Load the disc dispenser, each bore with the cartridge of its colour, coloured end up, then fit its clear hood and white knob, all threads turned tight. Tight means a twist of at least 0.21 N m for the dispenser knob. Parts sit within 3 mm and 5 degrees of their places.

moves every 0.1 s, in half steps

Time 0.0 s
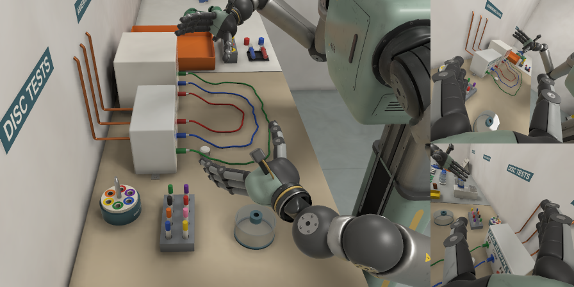C538 R495614509455507411418458538126t500425645i523574647m500574647r477574647e593643572 L517619401456508589581461543126t500576645i523426647m500426647r477426647e618642345

R503498499 L503498499
B499498505
B498492517
B495484534
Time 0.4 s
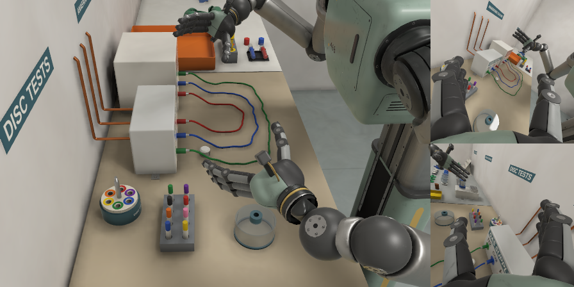C538 R494613506458508409416458535126t500425645i523574647m500574647r477574647e591643573 L519619399453507588580461546126t500576645i523426647m500426647r477426647e621642347

R503500506 L503498506 B493477548
B492472560
B492468567
B492468568
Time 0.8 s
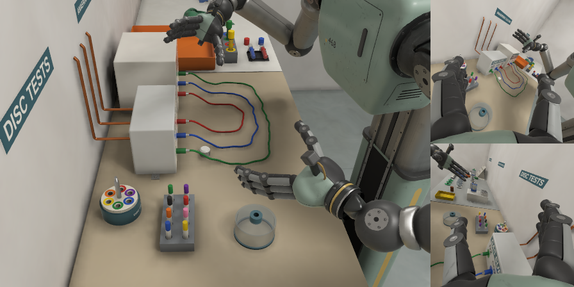C538 R489614499475507403411458519126t500425645i523574647m500574647r477574647e574643580 L534619399438508578570461560126t500576645i523426647m500426647r477426647e641642363

B492469565
B493473558
B494478547
B496486531
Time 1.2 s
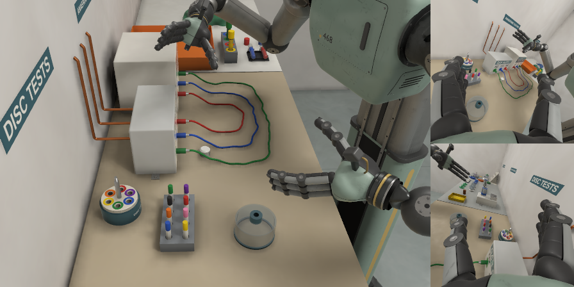C538 R486614492491507401409458505126t500425645i523574647m500574647r477574647e555643585 L545619400426508567560461570126t500576645i523426647m500426647r477426647e659642383

B498493515
hold
hold
hold
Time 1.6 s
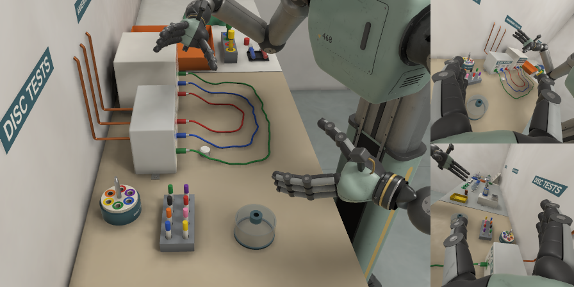C538 R485614490493507401409458504126t500425645i523574647m500574647r477574647e552643586 L546619399425508566559461571126t500576645i523426647m500426647r477426647e661642386

hold
hold
hold
hold
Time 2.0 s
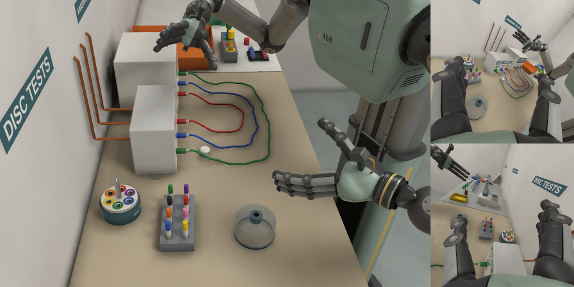C538 R485614490493507401409458504126t500425645i523574647m500574647r477574647e552643586 L546619399425508566559461571126t500576645i523426647m500426647r477426647e661642386

hold
hold
Li500497499r500497499
Li500488494r500488494
Li500486493r500486493
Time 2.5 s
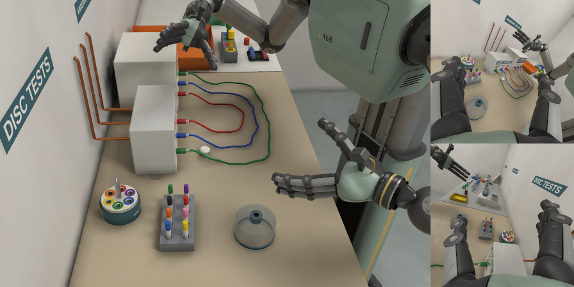C538 R485614490493507401409458504126t500425645i523574647m500574647r477574647e552643586 L546619399425508566559461571126t500576645i523419644m500426647r477419644e661642386

Li500481489r500481489
Li500486491r500486491
Li500487490r500487490
Li500492493r500492493
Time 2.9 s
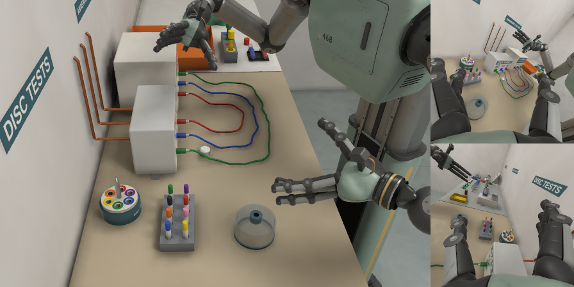C538 R485614490493507401409458504126t500425645i523574647m500574647r477574647e552643586 L546619399425508566559461571126t500576645i523401632m500426647r477401632e661642386

hold
Lt500499500m500501500
L499500502t500495500m500505500
L496502502t500492500i500499500m500508500r500499500
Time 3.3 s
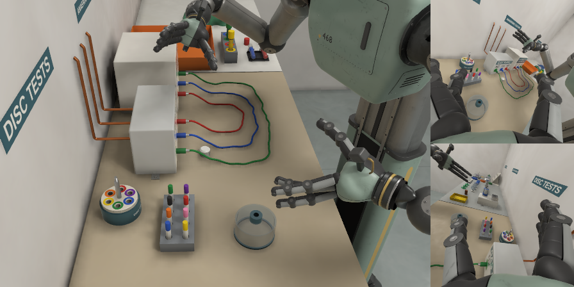C538 R485614490493507401409458504126t500425645i523574647m500574647r477574647e552643586 L546619399425508566559461571125t500572645i523398629m500430647r477398629e661642386

L499502502t500490500m500510500
Lt500490500m500510500
L502500501t500491500m500510500
Lt500493500m500510500
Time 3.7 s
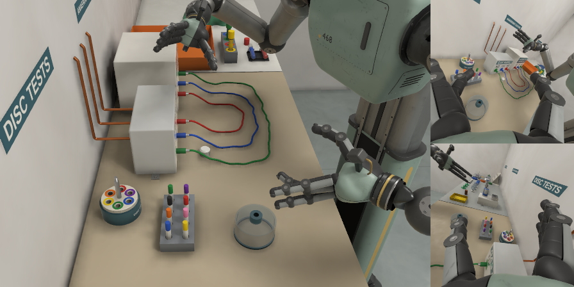C538 R485614490493507401409458504126t500425645i523574647m500574647r477574647e552643586 L546620399425508566559461571101t500561646i523397629m500442647r477397629e661642386

Lt500494500m500511500
Lt500494499m500511500
Lt500493499m500511500
L498500499t500492500m500511500
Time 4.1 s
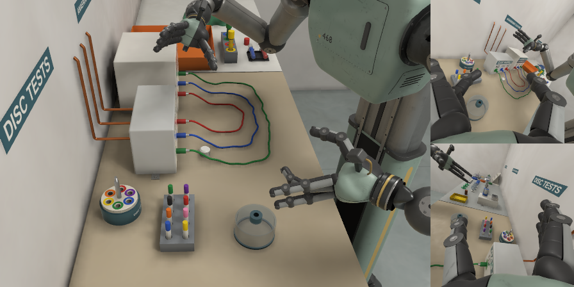C538 R485614490493507401409458504126t500425645i523574647m500574647r477574647e552643586 L546620399425508566559461571080t500554645i523397629m500456647r477397629e661642386

L485506498497496501500t500492500m500511500
L468512496495490501500t500491500m500512500
L453518494495488501500t500491500m500512500
L437526494493484501500t500491500m500512500
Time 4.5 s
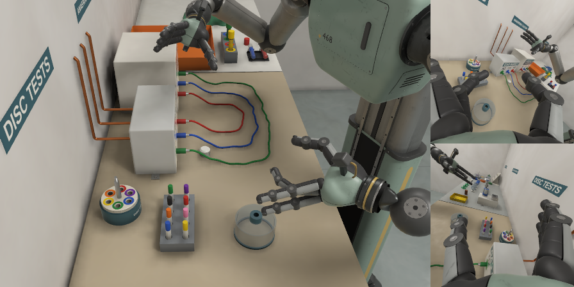C538 R485614490493507401409458504126t500425645i523574647m500574647r477574647e552643586 L537623398421509560554464576057t500545645i523397629m500470647r477397629e657644385

L425532494490480501500t500491500m500512500
L417540496488478498500t500491500m500506500e458520497
L410546500487476495500t500490500m500506500e454518492
L408550503484476491500t500489500m500504500e447520495
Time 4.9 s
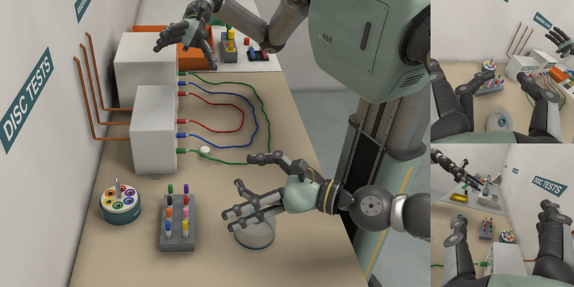C538 R485614490493507401409458504126t500425645i523574647m500574647r477574647e552643586 L518633396412516546540470587038t500534645i523397629m500479647r477397629e648648384

L410554509481476489500t500488500e442520497
L415558516480478486500t500487500e440518496
L425560522480480482500t500495499m500508498e440516496
L435558525480482479500t500489496i500503503m500518493r500503503e440512496
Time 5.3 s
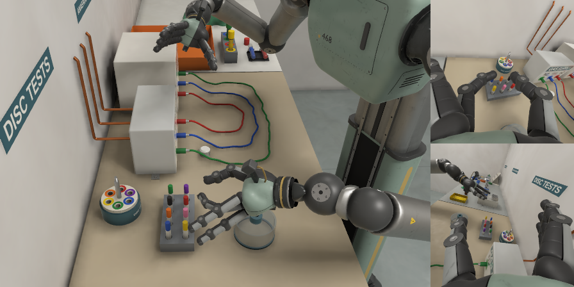C538 R485614490493507401409458504126t500425645i523574647m500574647r477574647e552643586 L499646399409531529523480595020t500523645i523397629m500485646r477397629e635652383

L447558528478484478500t500497500i500501500m500499500r500501500e442508497
L459556527478486478500i500499499r500499499e446508497
L472548525479488481500i500498498r500498498e454504497
L480540523480492482500e458502497
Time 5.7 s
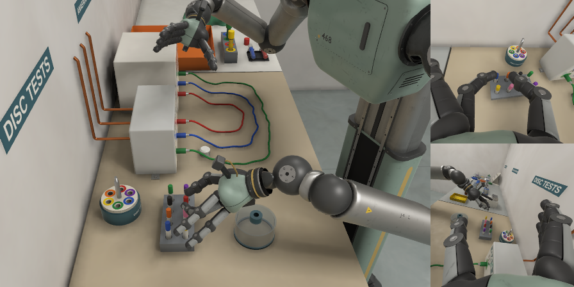C538 R485614491493507401409458504126t500425645i523574647m500574647r477574647e552643586 L490658404413548514512493599020t500521645i523397629m500483646r477397629e624654383

L489532519484494484500e464500498
L495524513486496488500e473500499
L498516508491498492500e482500499
Le491500500
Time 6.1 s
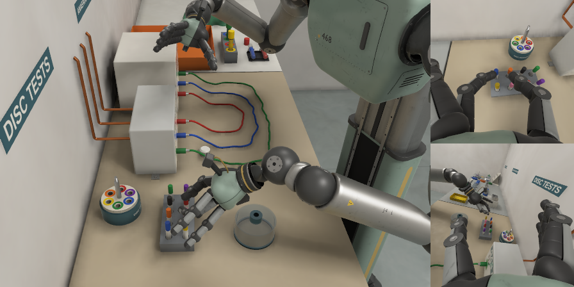C538 R485614491493507401409458504126t500425645i523574647m500574647r477574647e552643586 L489663407417556507509500600021t500521645i523397629m500482646r477397629e618654382

L502500501
hold
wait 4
L505498499
hold
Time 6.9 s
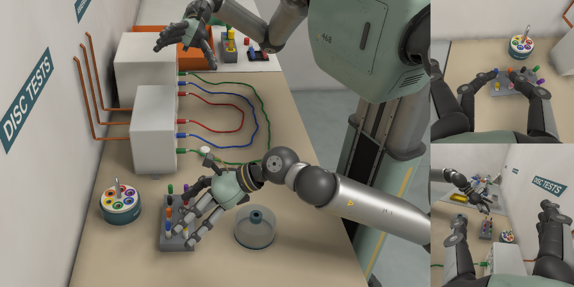C538 R485614491493507401409458504126t500425645i523574647m500574647r477574647e552643586 L489663407417556507509500600021t500521645i523397629m500482647r477397629e618654382

hold
hold
L502510497
L503526495
L505538491
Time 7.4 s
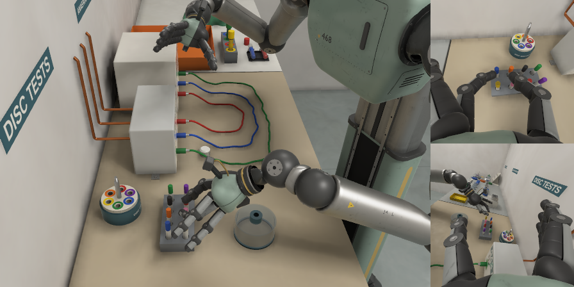C538 R485614491493507401409458504126t500425645i523574647m500574647r477574647e552643586 L489666406417556507509500600021t500521645i523397629m500482647r477397629e620654383

L503542490
L502540492
L502532497t500497500m500502500
L503526499t500494500m500505500
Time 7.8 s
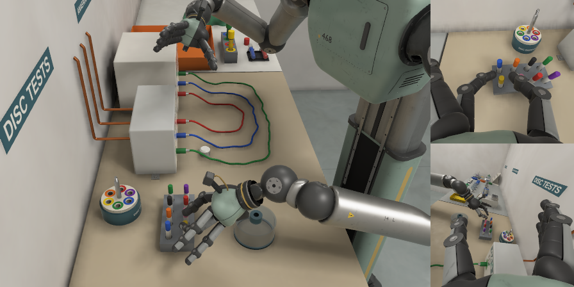C538 R485614491493507401409458504126t500425645i523574647m500574647r477574647e552643586 L489675404417556507509500600020t500520645i523397629m500482647r477397629e623655384

L503520499
L503510499t500494500m500505500
Lt500494500m500505500
Lt500494500m500505500
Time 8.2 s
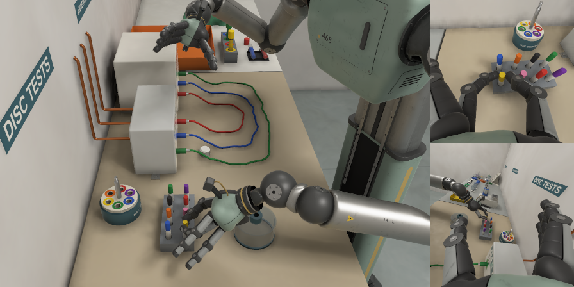C538 R485614491493507401409458504126t500425645i523574647m500574647r477574647e552643586 L489678404417556507509500600009t500514646i523397629m500487647r477397629e624655385

Lt500497498i500501501m500505498r500501501
L502496501t500493496i500505504m500512494r500505504
L503482499t500489494i500506505m500519490r500506505
L501462498t500488494i500506505m500519491r500506505e487494486
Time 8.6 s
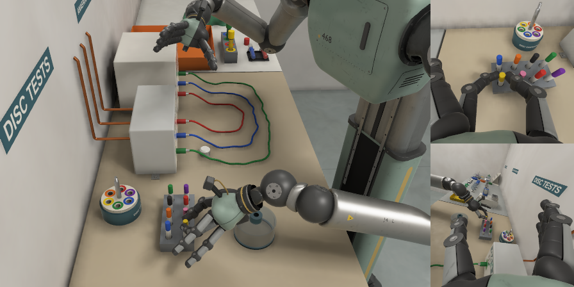C538 R485614491493507401409458504126t500425645i523574647m500574647r477574647e552643586 L489676404417556507509500600006t500513645i523401632m500489646r477401632e623655385

L498436499500496500500t500487494i500506505r500506505e475492483
L494418503500494500500t500488495i500506505r500506505e459496488
L473418515500490500500i500507505r500507505e433504505
L448428526500486500500i500507504r500507504e409508522
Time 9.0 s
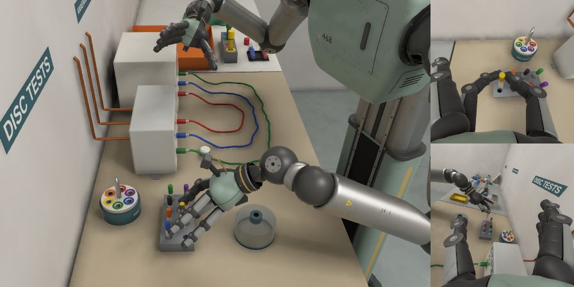C538 R485614490493507401409458504126t500425645i523574647m500574647r477574647e552643586 L486661405417556503504500600006t500512644i523408638m500489646r477408638e615655383

L429448536500484500500e401504529
L422468541500484500500i500506503r500506503e404492519
L416480542500482500500i500507504r500507504e402476502
L417488540500482500500e399462491
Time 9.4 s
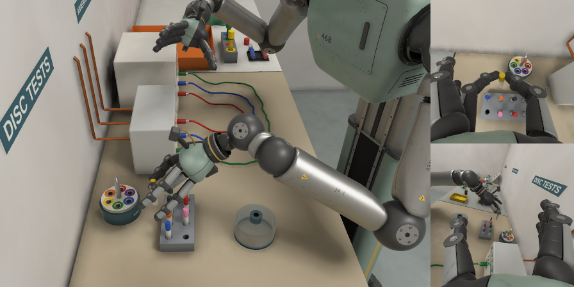C538 R485614491493507401409458504126t500425645i523574647m500574647r477574647e552643586 L469653414418556493491500600006t500512644i523416642m500489646r477416642e594653387

L414492541500484500500i500506503m500519491r500506503e394452492
L415494539499484502500e394450504
L415498539497484501500e399450520
L418506539497484501500
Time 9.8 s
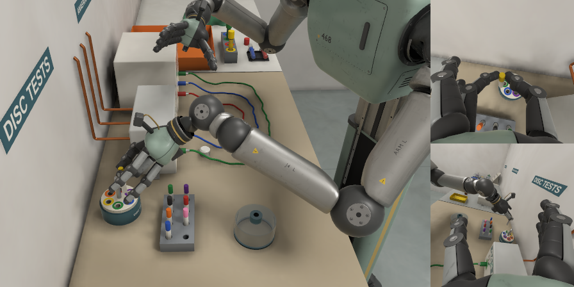C538 R485614491493507401409458504126t500425645i523574647m500574647r477574647e552643586 L451652421419556484480500598006t500512644i523421645m500489646r477421645e571642388

L437524531499484502500
L460544521502486501500
L483546509502490501500
L497534501
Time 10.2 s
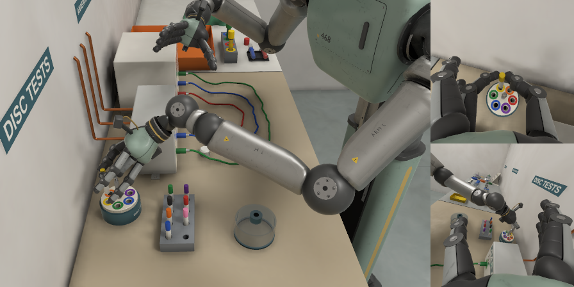C538 R485614491493507401409458504126t500425645i523574647m500574647r477574647e552643586 L438660427421556474469500595006t500512644i523422645m500489646r477422645e560637395

L504516498
L504506500
hold
hold
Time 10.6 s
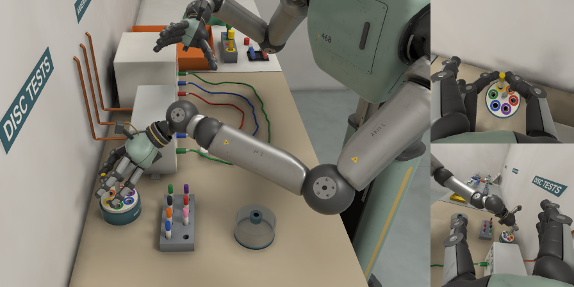C538 R485614491493507401409458504126t500425645i523574647m500574647r477574647e552643586 L439663427421556474469500595006t500512644i523422645m500489646r477422645e560637395

L503498499
hold
L503502499
L501512498
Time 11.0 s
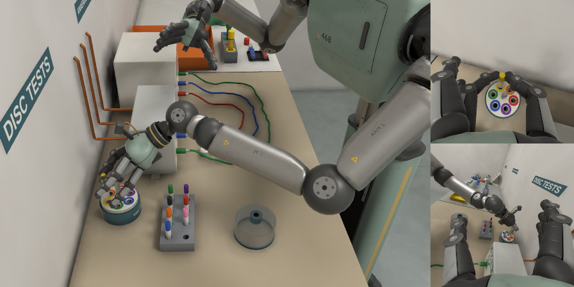C538 R485614491493507401409458504126t500425645i523574647m500574647r477574647e552643586 L438663427421556474469500595006t500512644i523422645m500489646r477422645e560637395

L500518500
L500520500
L503520499
L504524498e499500502
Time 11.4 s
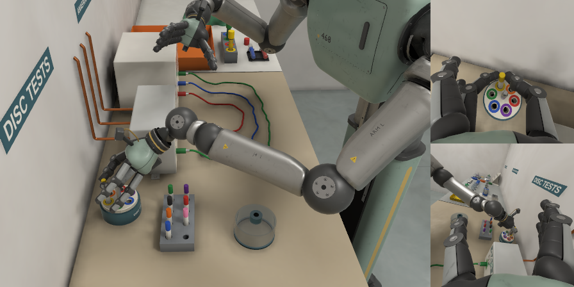C538 R485614491493507401409458504126t500425645i523574647m500574647r477574647e552643586 L438668427421556474469500595006t500512644i523422645m500489646r477422645e560638396

L504530498e499500502
L503536499
L503534499t500494498m500510496
L503524499t500501500m500501500
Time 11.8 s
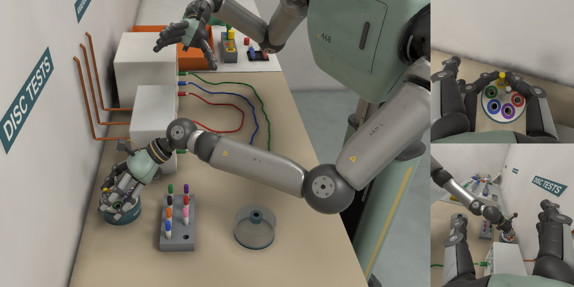C538 R485614491493507401409458504126t500425645i523574647m500574647r477574647e552643586 L438676427421556474469500595007t500513645i523422645m500488646r477422645e561639397

L503514499m500499500
hold
Lt500501500m500500499
Lm500499500
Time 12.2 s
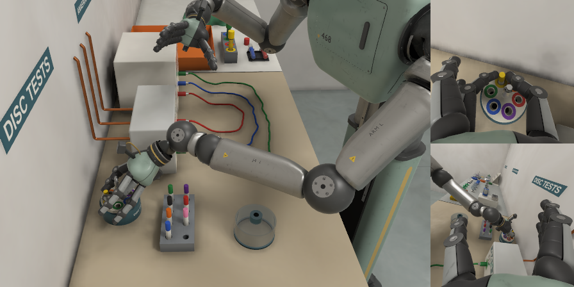C538 R485614491493507401409458504126t500425645i523574647m500574647r477574647e552643586 L438677427421556474469500595010t500515645i523422645m500487646r477422645e561639397

Lt500502500m500498500
L503488499t500502500
L503468499i500497499r500497499
L504440500500498500500t500503500i500487493m500498500r500487493
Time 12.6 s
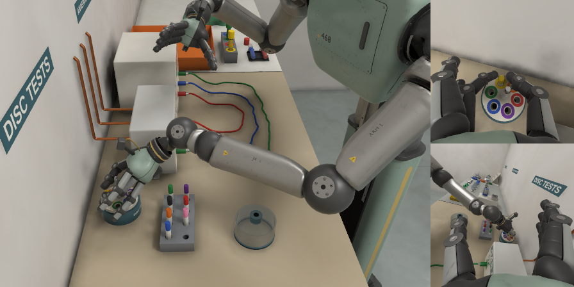C538 R485614491493507401409458504126t500425645i523574647m500574647r477574647e552643586 L438673427421556474469500595014t500516645i523420644m500485646r477420644e561639397

L507416499500492500500t500504500i500482489m500497500r500482489e483480490
L526412503500490500500i500483489r500483489e485476482
L555424508500488500500i500489491m500498500r500489491
L582454514500488500500i500493494r500493494
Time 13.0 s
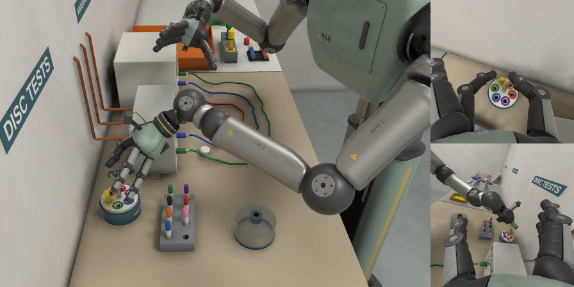C538 R485614491493507401409458504126t500425645i523574647m500574647r477574647e552643586 L446656429423556469462499592020t500520645i523401632m500482646r477401632e559635392

L597486516500488500500
L604510515498488499500i500497498r500497498
L607520515498488499500
L599530513500486500500
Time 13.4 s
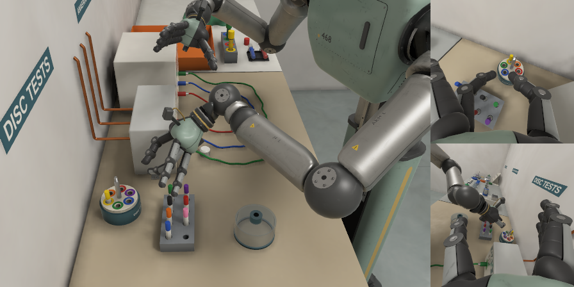C538 R485614491493507401409458504126t500425645i523574647m500574647r477574647e552643586 L467658433426556462454500589021t500520645i523397629m500482646r477397629e557625382

L582544510500486500500
L558550508498490499500
L529546502498494499500e486496517
L510530499501496498500e493508517
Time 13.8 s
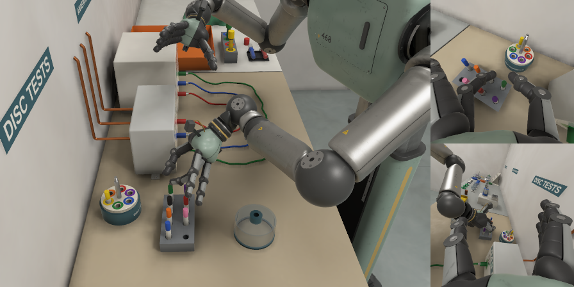C538 R485614491493507401409458504126t500425645i523574647m500574647r477574647e552643586 L477668435429556457449500586021t500520645i523397629m500482646r477397629e552618382

L503514499e497508510
Le502506504
hold
hold
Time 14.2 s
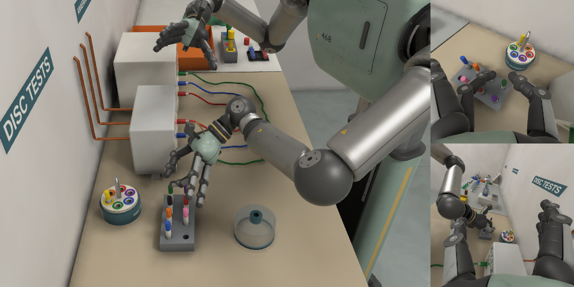C538 R485614491493507401409458504126t500425645i523574647m500574647r477574647e552643586 L477669435429556457448500586021t500520645i523398629m500482646r477398629e552618383

L501512503
L498524508
L498530508
L499528506499500502500t500498500m500501500
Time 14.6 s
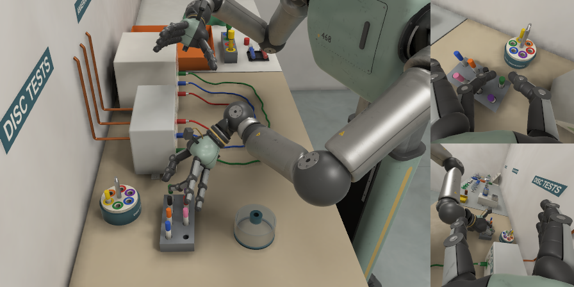C538 R485614491493507401409458504126t500425645i523574647m500574647r477574647e552643586 L476673436429556457448500586021t500520645i523398629m500482646r477398629e552621385

L502526504t500495500m500505500
L503522502t500495500e501514514
L503512499t500495500m500505500e500512512
Lt500495500m500505500
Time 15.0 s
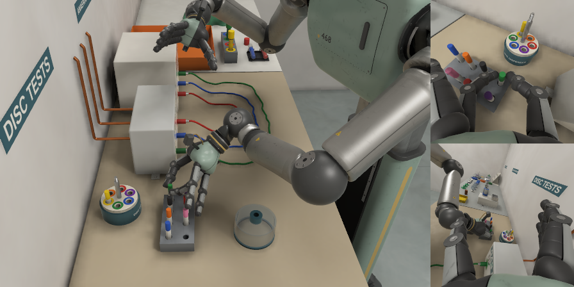C538 R485614491493507401409458504126t500425645i523574647m500574647r477574647e552643586 L476678436429556457448500586010t500515645i523398629m500487647r477398629e552623388

Lt500495500m500505500
Lt500499499m500502499
L503494499t500495498i500501501m500509496r500501501
L503478499t500490495i500504504m500516492r500504504
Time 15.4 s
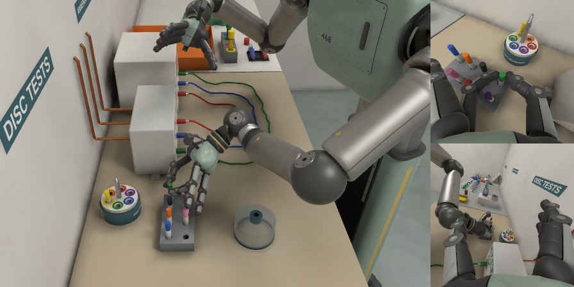C538 R485614491493507401409458504126t500425645i523574647m500574647r477574647e552643586 L476678437429556457448500586008t500514645i523398630m500488647r477398630e551623388

L503458499500502500500t500488494i500508506m500519491r500508506
L502442497500508500500i500507506r500507506
L500434496500518500500t500488495i500506505r500506505
L491442495501528498500i500507505r500507505
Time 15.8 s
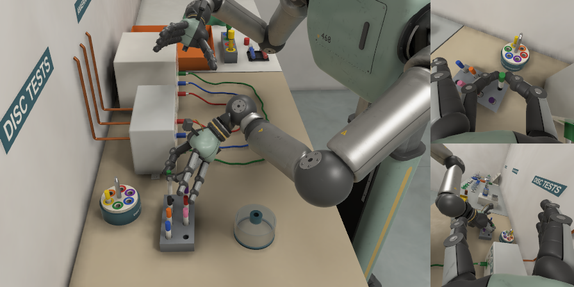C538 R485614491493507401409458504126t500425645i523574647m500574647r477574647e552643586 L475665436425556464457500590006t500512644i523406636m500489646r477406636e552619382

L482456495503534499500
L475468491502534501500
L472472489501534503500i500504502r500504502e613610511
L468476487501532503500i500504503r500504503e604596532
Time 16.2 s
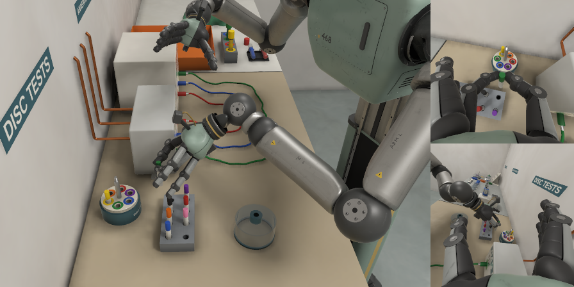C538 R485614490493507401409458504126t500425645i523574647m500574647r477574647e552643586 L470659434420557481477500597005t500512644i523412640m500489646r477412640e572638379

L467478486501532503500i500505503r500505503e585580548
L464482482501532503500e559566566
L461486480501534503500i500499499r500499499e531550575
L458488476500536500500i500500499r500500499e500530569
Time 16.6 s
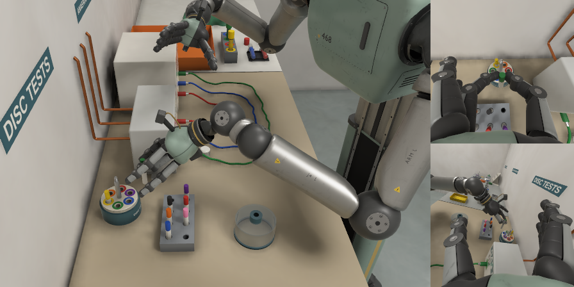C538 R485614491493507401409458504126t500425645i523574647m500574647r477574647e552643586 L461655430417556503504500600005t500512644i523416642m500489646r477416642e585652392

L458488476500538500500i500501500r500501500e470504545
L458488476500540500500i500503502r500503502e451484518
L457490478500540500500i500505502r500505502e439468493
L457494478500538500500e437456478
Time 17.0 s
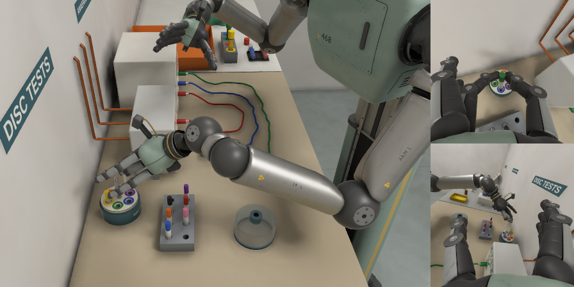C538 R485614491493507401409458504126t500425645i523574647m500574647r477574647e552643586 L451653426422556527533500594005t500512644i523420644m500489646r477420644e576650397

L460502477498538499500i500502501r500502501
L464510479498538499500i500501501r500501501
L478524485500536500500
L495534493500532500500
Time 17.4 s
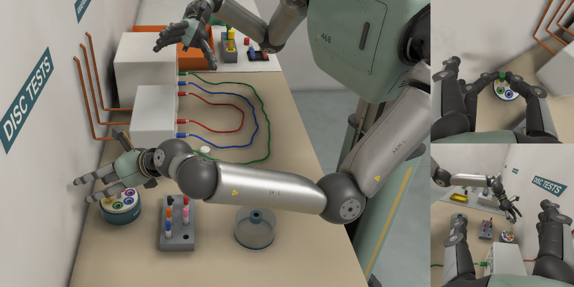C538 R485614491493507401409458504126t500425645i523574647m500574647r477574647e552643586 L444657423432556548557500582005t500512644i523422645m500489646r477422645e565640391

L502536497500520500500
L504530498500508500500
hold
L503504499
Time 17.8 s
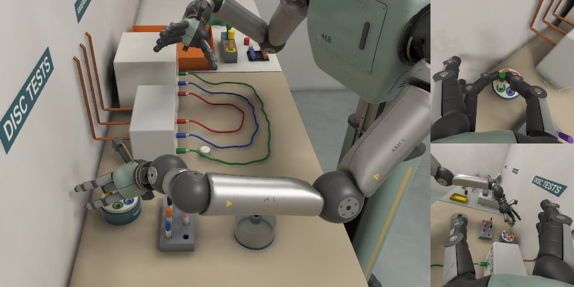C538 R485614491493507401409458504126t500425645i523574647m500574647r477574647e552643586 L445662423435556552563500578005t500512644i523422646m500489646r477422646e563638390

L503498499500500500500
hold
L503500499
L504510500
L504518500
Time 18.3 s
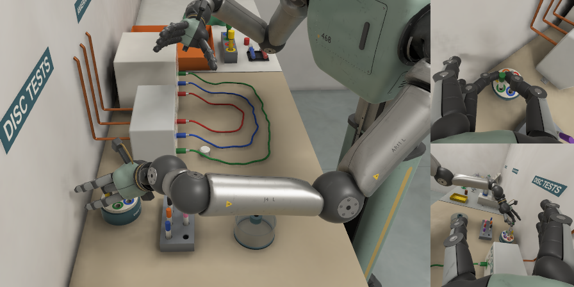C538 R485614491493507401409458504126t500425645i523574647m500574647r477574647e552643586 L445664423435556552563500578005t500512644i523422646m500489646r477422646e563638390

L504520500
L503518499
L503522499
L503526499
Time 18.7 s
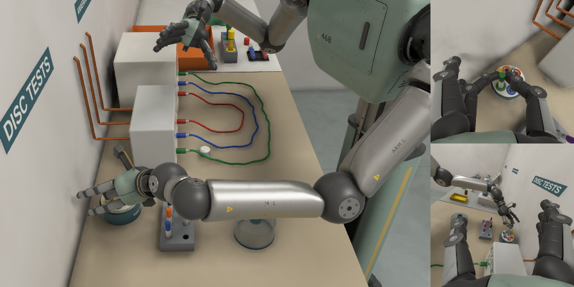C538 R485614491493507401409458504126t500425645i523574647m500574647r477574647e552643586 L445669423435556552563500578005t500512644i523422646m500489646r477422646e564639391

L504534500
L504536500t500492497i500499499m500513495r500499499
L503530499t500498499i500500499m500504499r500500499
L503516499t500501500i500500501m500499500r500500501
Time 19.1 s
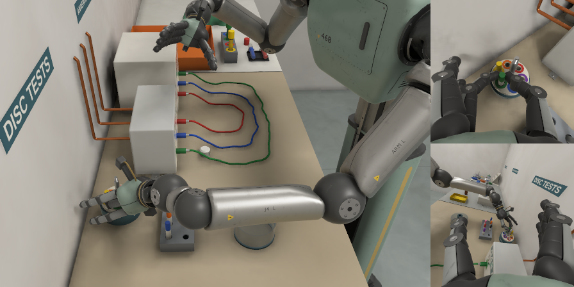C538 R485614491493507401409458504126t500425645i523574647m500574647r477574647e552643586 L445676423435556552563500578006t500513644i523422645m500488646r477422645e565640392

L503506499i500500501r500500501
Lt500501500
L503498499i500501500m500500499r500501500
Lt500502500m500499500
